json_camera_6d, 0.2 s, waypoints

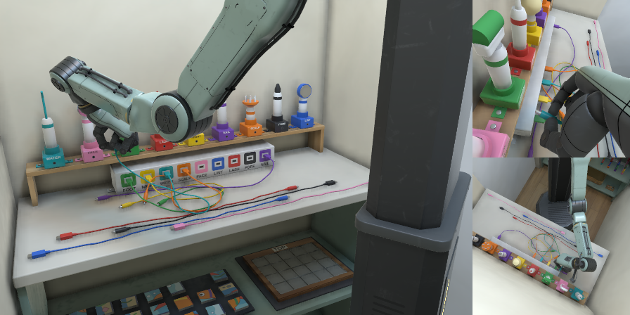R -339 -16 1170, -25 78 58, 96 11 25, 0, tips 23 44 128, 26 67 130, 8 54 76, -13 51 67. Base. Camera 533, -2 -94 -35
{"arm": {"position": [-0.339, -0.016, 1.170], "rotation": [-0.132, -0.619, 0.774, 0.960, 0.114, 0.255], "gripper": 0.000, "thumb": [0.023, 0.044, 0.128], "index": [0.026, 0.067, 0.130], "middle": [0.008, 0.054, 0.076], "ring": [-0.013, 0.051, 0.067]}, "base": [0.000, 0.000, 0.000]}

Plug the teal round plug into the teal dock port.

{"arm": {"position": [-0.417, 0.009, 1.135], "rotation": [-0.245, -0.559, 0.792, 0.913, 0.142, 0.382], "gripper": 0.000, "thumb": [0.027, 0.067, 0.114], "index": [0.030, 0.046, 0.115], "middle": [0.008, 0.054, 0.076], "ring": [-0.013, 0.052, 0.067]}, "base": [0.000, 0.000, 0.000]}
